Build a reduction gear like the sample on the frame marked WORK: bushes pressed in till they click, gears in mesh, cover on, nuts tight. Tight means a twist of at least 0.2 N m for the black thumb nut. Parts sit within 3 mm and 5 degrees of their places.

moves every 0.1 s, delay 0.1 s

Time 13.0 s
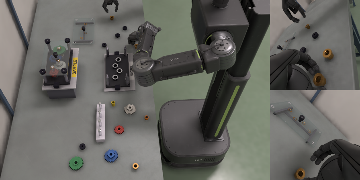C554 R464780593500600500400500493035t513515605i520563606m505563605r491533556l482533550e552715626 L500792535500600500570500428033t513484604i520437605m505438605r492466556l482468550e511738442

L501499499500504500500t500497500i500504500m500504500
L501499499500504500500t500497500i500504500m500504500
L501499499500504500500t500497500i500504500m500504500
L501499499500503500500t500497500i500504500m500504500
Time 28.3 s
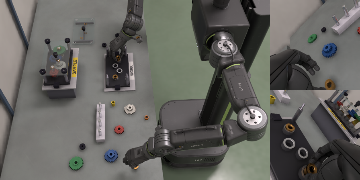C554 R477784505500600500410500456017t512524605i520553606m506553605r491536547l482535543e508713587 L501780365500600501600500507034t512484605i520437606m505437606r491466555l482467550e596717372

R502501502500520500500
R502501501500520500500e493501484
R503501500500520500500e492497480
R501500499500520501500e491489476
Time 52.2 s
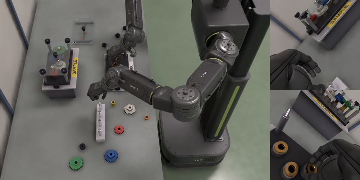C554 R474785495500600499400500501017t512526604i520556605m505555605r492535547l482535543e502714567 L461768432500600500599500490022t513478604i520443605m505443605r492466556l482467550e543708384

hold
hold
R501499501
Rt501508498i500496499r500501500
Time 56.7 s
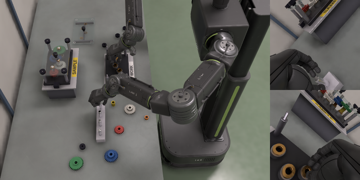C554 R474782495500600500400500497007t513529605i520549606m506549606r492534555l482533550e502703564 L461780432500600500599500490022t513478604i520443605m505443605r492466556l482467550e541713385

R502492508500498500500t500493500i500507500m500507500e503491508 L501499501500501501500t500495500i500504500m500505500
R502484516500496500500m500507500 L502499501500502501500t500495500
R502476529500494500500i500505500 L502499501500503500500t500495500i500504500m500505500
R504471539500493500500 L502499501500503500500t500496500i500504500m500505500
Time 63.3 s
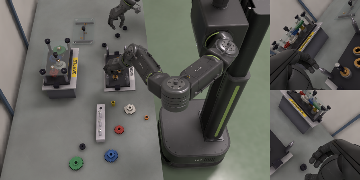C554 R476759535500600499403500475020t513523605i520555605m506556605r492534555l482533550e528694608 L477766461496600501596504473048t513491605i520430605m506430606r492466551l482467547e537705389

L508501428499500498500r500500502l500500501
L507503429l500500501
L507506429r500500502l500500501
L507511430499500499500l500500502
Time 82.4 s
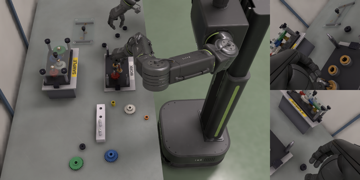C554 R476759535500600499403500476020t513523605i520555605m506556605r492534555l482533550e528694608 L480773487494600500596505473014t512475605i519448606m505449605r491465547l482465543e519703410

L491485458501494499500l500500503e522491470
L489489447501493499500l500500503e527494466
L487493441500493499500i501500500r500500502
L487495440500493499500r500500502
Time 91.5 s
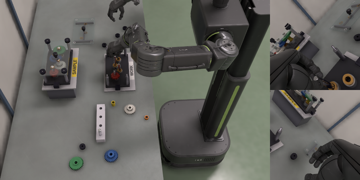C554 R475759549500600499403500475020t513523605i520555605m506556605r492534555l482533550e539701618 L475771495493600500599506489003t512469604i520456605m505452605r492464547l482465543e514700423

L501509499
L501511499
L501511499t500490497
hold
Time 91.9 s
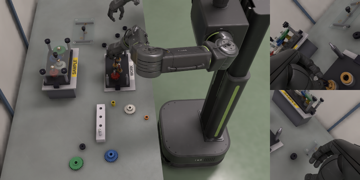C554 R475759549500600499403500476020t513523605i520555605m506556605r492534555l482533550e539701618 L474775495494600500599506489003t512469604i520456605m505452605r492464547l482465543e513703424

hold
L501501499
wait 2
L501499499t500492497i499503499m500506497
L501498499t500497499i500501500m500502499
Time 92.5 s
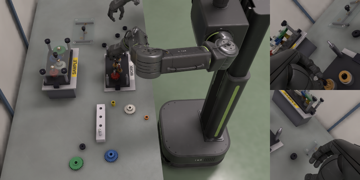C554 R475759549500600499403500476020t513523605i520555605m506556605r492534555l482533550e539701618 L475776495493600500599506489003t512469604i520456605m505452605r492464547l482465543e513704424

L501496499t500501500i500499500m500499500
L501495499t500501500i500499500m500499500
L501492499t500502500i500498500m500498500
L502488498t500502500i500497500m500498500
L505482493500504500500t500506500i500493500m500494500r500501501l500500501e507485490
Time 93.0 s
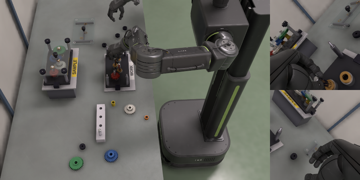C554 R475759549500600499403500476020t513523605i520555605m506556605r492534555l482533550e539701618 L474774495493600500599507489007t512472604i521454606m505450606r492464547l482465543e513702423

L509478484500509499500t500510500i500486500m500490500r500502503l501502502
L517479468500512499500t501508500r500501505l500502504
L525483452500514498500i499492500l500501503
L530489440499514498500r500500502l500500502e542493434
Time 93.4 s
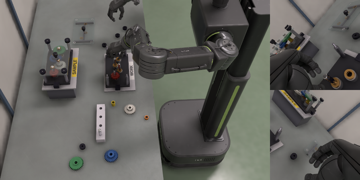C554 R474759549500600499403500475020t513523605i520555605m506556605r492534555l482533550e539702618 L477769491494600500598506482025t512480604i521443606m505441606r492466550l482467545e517698417

L533494436499514498500r500500503l500500501e550498433
L534497435499514498500l500500501e558504434
L535500436500514498500l500500501e567514435
L535501436500514498500r500500502l500500501e576525437
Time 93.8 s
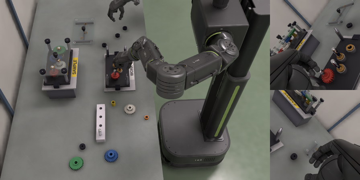C554 R475759549500600499403500475020t513523605i520555605m506556605r492534555l482533550e539702618 L488766469495600500593504464029t513481604i520440606m505439606r492466554l482467547e538698390

L535503436500514498500l500500501e583536444
L534505436499514498500l500500501e586542455
L534508436499515498500l501500502e590543466
L534511436499515498500
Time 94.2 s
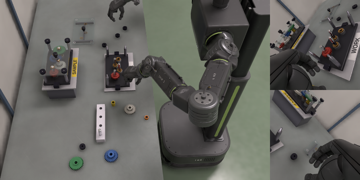C554 R475759549500600499403500475020t513523605i520555605m506556605r492534555l482533550e539701618 L498766450497600501588503452029t513481604i520440606m505439606r492466555l482467548e559707376

L533515439500515498500
L529524447500514498500
L523532457499514498500
L515534472499512499500
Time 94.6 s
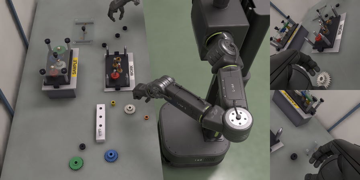C554 R475759549500600499403500475020t513523605i520555605m506556605r492534555l482533550e539702618 L509771431498600501578502438029t513481604i520440606m505439606r492466555l482467550e587720371

L508529484499510499500
L504519494
hold
hold
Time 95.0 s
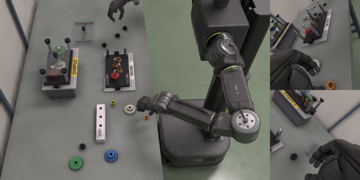C554 R474759549500600500403500476020t513523605i520555605m506556605r492534555l482533550e538701618 L513781423500600501570501429029t513481604i520440606m505439606r492466555l482467550e592722372

hold
hold
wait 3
L501499501500501500500
hold
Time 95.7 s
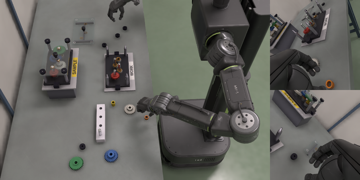C554 R475759549500600500403500476020t513523605i520555605m506556605r492534555l482533550e538701618 L513782423500600500570500428029t513481604i520440606m505439606r492466555l482467550e592722372

hold
L500500501
hold
hold
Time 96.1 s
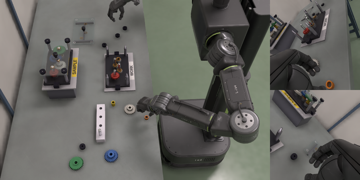C554 R475759549500600500403500476020t513523605i520555605m506556605r492534555l482533550e538701618 L513782423500600500569500428029t513481604i520440606m505439606r492466555l482467550e592722372

hold
L502509500500499500500
L502519500
L502526500
L501526500
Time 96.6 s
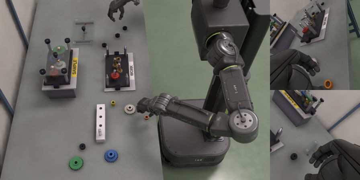C554 R475759549500600500403500476020t513523605i520555605m506556605r492534555l482533550e538701618 L513785423500600500570500428029t513481604i520440606m505439606r492466555l482467550e591722372

L501522500
L501516500
L501509501
L501504501
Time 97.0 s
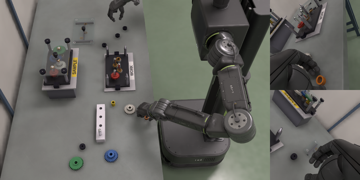C554 R475759549500600500403500476020t513523605i520555605m506556605r492534555l482533550e538701618 L513793423500600500570500428029t513481604i520440606m505439606r492466555l482467550e587721371

hold
hold
hold
L500499500499499500500t500496500i500506500m501506500
L500499500499497500500
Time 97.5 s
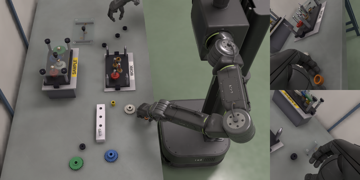C554 R475759549500600500403500476020t513523605i520555605m506556605r492534555l482533550e538701618 L513794423500600500570500428029t513481604i520440606m505439606r492466555l482467550e587721371

L500499500500497500500t500496501i500506500m500506500
L501499500500496500500t500496500i500506499m500506499
Lt500496500i500506500m500506500
L501499501500496500500t500494500i500505500m500506500
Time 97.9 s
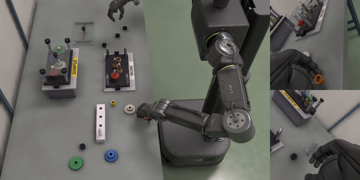C554 R475759549500600500403500476020t513523605i520555605m506556605r492534555l482533550e538701618 L513794423500600500572500431016t513476605i520448605m505447605r492466555l482467550e587721371

Lt500497500i500505500m500505500
L501499500500496500500t500497499i500501499m500501499
L501496500500495501500t501492498i499503499m500503498r500500499l500500499
L501490500500493501500t501487496i499504498m499504497r500500497l500500498
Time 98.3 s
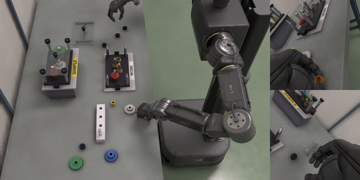C554 R475759549500600500403500476020t513523605i520555605m506556605r492534555l482533550e538701618 L513793423500600500575500433012t513476605i520451606m506451606r492466555l482467550e587721371

L499478503500493500500t501487496i499505498m499505497
L497466508500492500500t501487496i499507498m499507498l500500498
L490457521500492500500m500507498r500500498l501500498
L483454534500492500500r500500498
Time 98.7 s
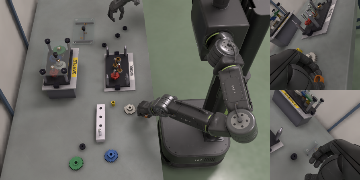C554 R475759549500600500403500476020t513523605i520555605m506556605r492534555l482533550e538701618 L512788424500600500580500440010t513473604i520450605m505450605r492466553l482467548e590721371

L477459547500492500500r499500498l500500498
Re500499500 L472466555500492500500e431481507
L470473560500492500500r500500498l500500498e421481515
L469478563501492501500e418482524
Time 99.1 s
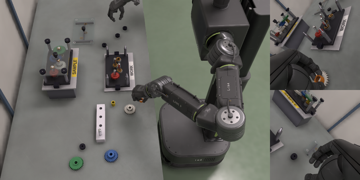C554 R475759549500600500403500476020t513523605i520555605m506556605r492534555l482533550e538701618 L505774437501600499585499447010t513474604i520451606m505451606r492466551l482467546e576716372

L469481564501492501500
L469483564501492501500i498507497r500499498l500499499
L469485564501492501500
L468487565501492501500
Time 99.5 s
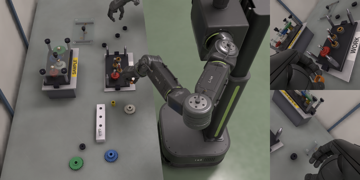C554 R475759549500600500403500476020t513523605i520555605m506556605r492534555l482533550e539701618 L494767457501600499589499455010t513474604i520451606m505451606r492466549l482467544e549710380

L468489565500492501500e438489557
L468491564500492501500e445490561
L470495561500492501500e453491563
L473500555501493501500i499507498r499499499l500499499e463492559
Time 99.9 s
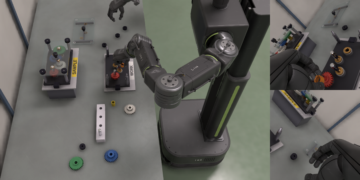C554 R474759549500600500403500476020t513523605i520555605m506556605r492534555l482533550e539701618 L483764479501600500593499463010t513474604i520451605m505451606r492465548l482466544e527706399

L480506541501493501500
L487511525501494501500
L494510511
hold
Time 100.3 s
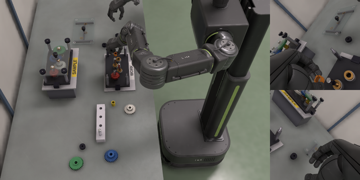C554 R475759549500600499403500476020t513523605i520555605m506556605r492534555l482533550e539701618 L474765495501600500596499472010t513474604i520451606m505451606r491464547l482465543e516706416

hold
hold
hold
hold
hold
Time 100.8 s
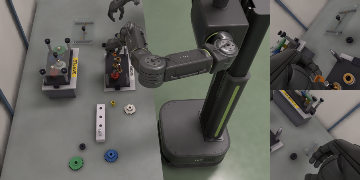C554 R475759549500600499403500476020t513523605i520555605m506556605r492534555l482533550e539701618 L474766495500600500596500472010t513474604i520451606m505451606r491464547l482465543e515706416

L501500498
hold
L501500498
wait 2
L500507499
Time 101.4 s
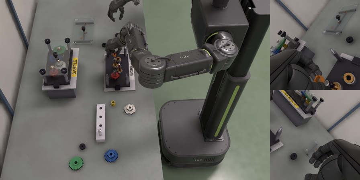C554 R475759549500600499403500476020t513523605i520555605m506556605r492534555l482533550e539701618 L474767495500600500596500472010t513474604i520451606m505451606r491464547l482465543e516706416

L500513500
L500515500
L501513500
L501510499
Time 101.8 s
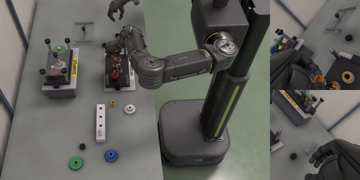C554 R474759549500600499403500476020t513523605i520555605m506556605r492534555l482533550e539701618 L473771495500600500596500472010t513474604i520451606m505451606r491464547l482465543e515709417

L502510499
L502515499
L501521499
L501526499e498514503
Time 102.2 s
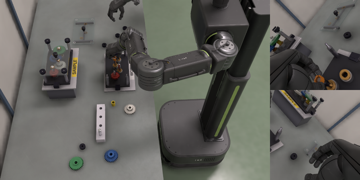C554 R475759549500600499403500476020t513523605i520555605m506556605r492534555l482533550e539701618 L474776495500600500596500473010t513474604i520451606m505451606r491464547l482465543e515712417

L501527499e497514506
L501521499
L501513500t500488496m500507496r500499500
hold
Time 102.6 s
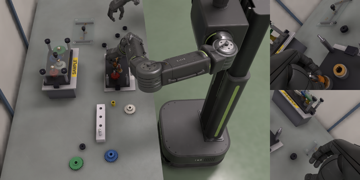C554 R474759549500600499403500476020t513523605i520555605m506556605r492534555l482533550e539701618 L474783495500600500596500472010t513474604i520451606m505451606r491464547l482465543e514715418

L501502499
hold
hold
Lt501488497i499506498m499506498
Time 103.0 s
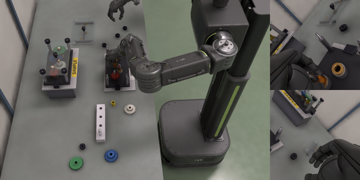C554 R475759549500600499403500476020t513523605i520555605m506556605r492534555l482533550e539701618 L474784495500600500596500472011t512475604i520451605m506451605r491464547l482465543e514716418

L501499499t500494499i500503499m500503499
L501498499t500501500i500499500m501500500
L501497499m500499500
L501495499t500501500i499498500m500498500
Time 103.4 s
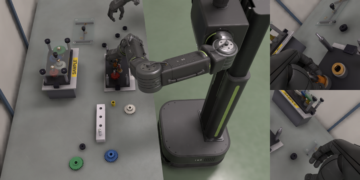C554 R475759549500600499403500476020t513523605i520555605m506556605r492534555l482533550e539701618 L474784495500600500596500472013t512476605i520451605m506450606r491464547l482465543e514716418

L501492499t500502500i500498500m500498500
L501487499t500503500i500496500m500497500
L501478499t500508500i500489500m500490500r500500502l500501501
L502469497t500512500i500485500m499485500r500502505l500502505
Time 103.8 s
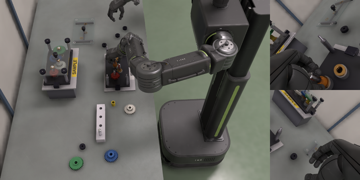C554 R475759549500600499403500476020t513523605i520555605m506556605r492534555l482533550e539701618 L474781495500600500596500473018t512478605i520447605m506447606r491464547l482465543e514715418

L506462484t501509500r500501503l500501503
L511460469r500502505l500501502e518475470
L517468452r500500503l501501502e528479456
L521480440l501501503e537487447
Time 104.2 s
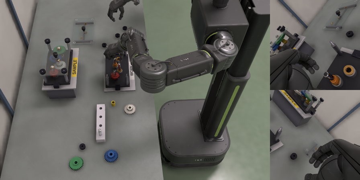C554 R474759549500600499403500475020t513523605i520555605m506556605r492534555l482533550e539701618 L475769489500600500596501473042t513488605i520434606m505433606r491466552l481467546e517709412

L523492434r500500502e544496443
L523500432
L523505431t500499500l500500501
L523508431r500501501
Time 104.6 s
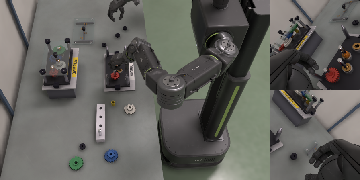C554 R475759549500600499403500475020t513523605i520555605m506556605r492534555l482533550e539701618 L483766466499600501596501472043t513489605i520433605m505433606r491466555l482468549e535707390

L524511432l500500501
L523514434
L521520439
L518526448
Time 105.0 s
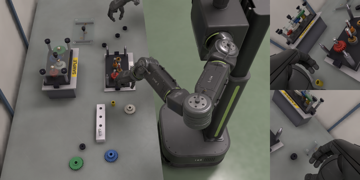C554 R475759549500600499403500475020t513523605i520555605m506556605r492534555l482533550e539701618 L490770446499600501596501472042t513488605i520433605m505433606r491467555l482468550e552711379

L513527464
L508525480e516506496
L504517492
hold
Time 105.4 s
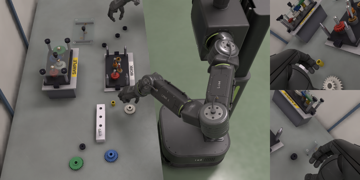C554 R475759549500600500403500476020t513523605i520555605m506556605r492534555l482533550e539701618 L494778435500600501596500472042t513488605i520433605m505433606r491467556l482468550e566716374

hold
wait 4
L501499501
hold
L501499501
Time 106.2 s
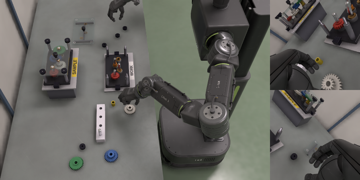C554 R475759549500600500403500476020t513523605i520555605m506556605r492534555l482533550e539701618 L494780435500600500596500472042t513488605i520433605m505433606r491467556l482468550e566716374

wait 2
L500510500
L499520500499500500500
L499526500
L500526500
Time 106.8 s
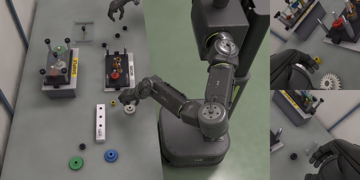C554 R475759549500600500403500476020t513523605i520555605m506556605r492534555l482533550e539701618 L494784435500600500596500473042t513488605i520433605m505433606r491467556l482468550e564717374

L501522500
L501516500
L501510500
hold
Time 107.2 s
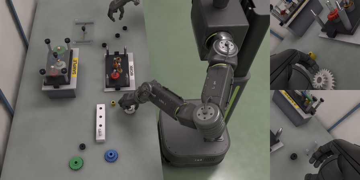C554 R475759549500600500403500476020t513523605i520555605m506556605r492534555l482533550e539701618 L494791434500600500596500472042t513488605i520433605m505433606r491467556l482468550e562719375

hold
hold
hold
L501499500500498500500t500495500i500505500m500505500
L501498500500497500500
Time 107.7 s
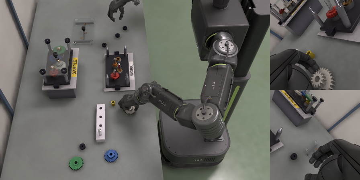C554 R475759549500600500403500476020t513523605i520555605m506556605r492534555l482533550e539701618 L494792434500600500596500473042t513488605i520433605m505433606r491467556l482468550e562719375

L501498500500497500500i500505500m500506500
L501499500500497500500t500495500i500506500m500506500
L501500500500497500500t500495500i500506500m500506500
L501500500500496500500t500495500i500506500m500506500
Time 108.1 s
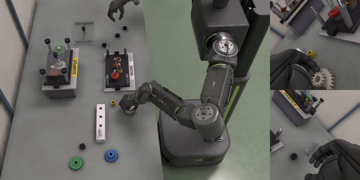C554 R475759549500600500403500476020t513523605i520555605m506556605r492534555l482533550e539701618 L494791434500600500597500476029t513482605i520440606m505441606r491467556l482468550e562719375

L501500500500496500500t500495500i500506500m500506500
L501499500500496500500t500498499i500502499m500501499
L501499500500497500500t500492498i499503499m500502499r500500499
L501499501500497500500t501487497i499504499m500504498r500500498l501499498
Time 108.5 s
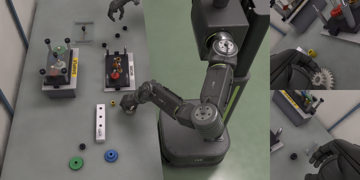C554 R475759549500600500403500476020t513523605i520555605m506556605r492534555l482533550e539701618 L494791434500600500598500481024t513481605i520443605m505444605r492467555l482468550e561720375

L501495501500496500500t501486497i499506499m500506498r500500497
L501489501500496500500t501490498m500505498
L501477501500495501500t500490498m500506498r500500498l500500498
L500465503500495500500i499506498r500500498l500500498
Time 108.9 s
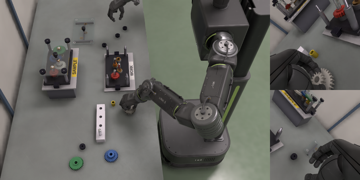C554 R475759549500600500403500476020t513523605i520555605m506556605r492534555l482533550e539701618 L494789435500600500599500484022t513478605i520444606m505444605r492467553l482467548e561719375

L499454507500495500500r500500498e499485501
L497448514500495500500t501488497m500507498r500500498l500500498e491482504
L495450525500495500500r500500498e477478510
L492457536500495500500r500500498l500499498
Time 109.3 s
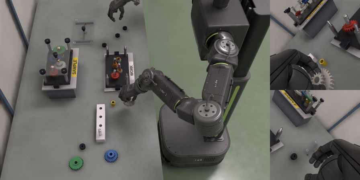C554 R475759549500600500403500476020t513523605i520555605m506556605r492534555l482533550e539702618 L493773438500600500600500491021t513479605i520445605m505444605r492467550l482467545e559714376

L490466546500496500500r500499498
L488475552500495500500
L487484556500495500500e442482539
L487489558500495500500r500499499l500499499e443474548
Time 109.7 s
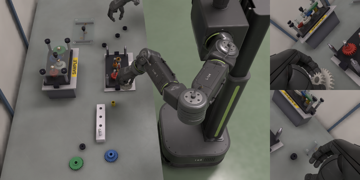C554 R475759549500600500403500476020t513523605i520555605m506556605r492534555l482533550e539702618 L489764452500600500600500496021t513479605i520445605m505444606r492466549l482466544e547708381

L486493559500496501500e447464556
L487496559500495501500e453459563
L487499559500495501500e459462568
L487501556500495500500e467470565
